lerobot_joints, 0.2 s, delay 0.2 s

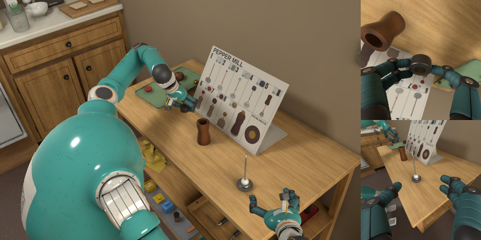R joints 40 54 35 101 115 -96 44, 470 -318 160, 25 89 -37, 96 -27 0, 80, tips 0 -49 146, 12 48 147, -12 48 147. L joints 101 77 -45 144 86 -111 38, 410 227 123, 38 19 -90, -64 76 -11, 32, tips 0 25 130, 12 -25 131, -12 -22 130. Torso joints 351. Base. Camera 92 -820 960, 21 74 -64, 94 -33 -8
{"right_j1.pos": 40.2, "right_j2.pos": 54.5, "right_j3.pos": 34.8, "right_j4.pos": 101.4, "right_j5.pos": 115.1, "right_j6.pos": -96.4, "right_j7.pos": 44.5, "right_grip.pos": 63, "right_thumb_x.pos": 0.0, "right_thumb_y.pos": -49.0, "right_thumb_z.pos": 145.5, "right_index_x.pos": 11.5, "right_index_y.pos": 47.6, "right_index_z.pos": 146.6, "right_middle_x.pos": -11.5, "right_middle_y.pos": 47.6, "right_middle_z.pos": 146.6, "left_j1.pos": 101.4, "left_j2.pos": 77.1, "left_j3.pos": -44.8, "left_j4.pos": 144.0, "left_j5.pos": 86.2, "left_j6.pos": -110.6, "left_j7.pos": 38.3, "left_grip.pos": 25, "left_thumb_x.pos": 0.0, "left_thumb_y.pos": 25.1, "left_thumb_z.pos": 129.7, "left_index_x.pos": 11.5, "left_index_y.pos": -25.3, "left_index_z.pos": 130.6, "left_middle_x.pos": -11.5, "left_middle_y.pos": -22.3, "left_middle_z.pos": 129.9, "t1.pos": 351.0, "forward.pos": 0.0, "left.pos": 0.0, "turn_left.pos": 0.0}

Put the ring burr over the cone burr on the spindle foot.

{"right_j1.pos": 40.5, "right_j2.pos": 54.4, "right_j3.pos": 34.9, "right_j4.pos": 101.4, "right_j5.pos": 115.1, "right_j6.pos": -96.6, "right_j7.pos": 44.7, "right_grip.pos": 63, "right_thumb_x.pos": 0.0, "right_thumb_y.pos": -49.2, "right_thumb_z.pos": 145.5, "right_index_x.pos": 11.5, "right_index_y.pos": 48.0, "right_index_z.pos": 146.6, "right_middle_x.pos": -11.5, "right_middle_y.pos": 48.0, "right_middle_z.pos": 146.6, "left_j1.pos": 125.0, "left_j2.pos": 62.9, "left_j3.pos": -63.7, "left_j4.pos": 137.6, "left_j5.pos": 89.2, "left_j6.pos": -101.6, "left_j7.pos": 34.8, "left_grip.pos": 13, "left_thumb_x.pos": 0.0, "left_thumb_y.pos": 17.4, "left_thumb_z.pos": 126.5, "left_index_x.pos": 11.5, "left_index_y.pos": -18.1, "left_index_z.pos": 128.3, "left_middle_x.pos": -11.5, "left_middle_y.pos": -18.9, "left_middle_z.pos": 128.2, "t1.pos": 348.8, "forward.pos": 0.0, "left.pos": 0.0, "turn_left.pos": 0.0}
